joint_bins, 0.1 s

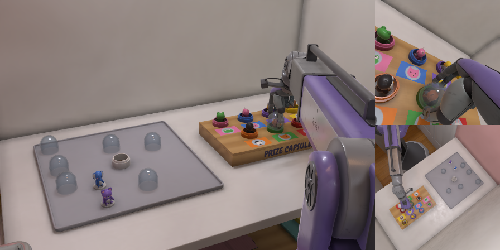R joints 66 85 171 7 -48 -12, 390 -675 77, 0 1 -100, 54 -84 -1, 49, tips 16 12 122, 24 76 123, 5 77 123, -8 29 65, -17 31 57. Torso joints 641. Base. Camera 60 447 605, 44 -78 -43, -87 -49 0

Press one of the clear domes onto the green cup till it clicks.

129 131 128 132 125 121 172 128 128 128 128 129 128 128 128 128 128 129 131 128 128 131 128 128 128 128
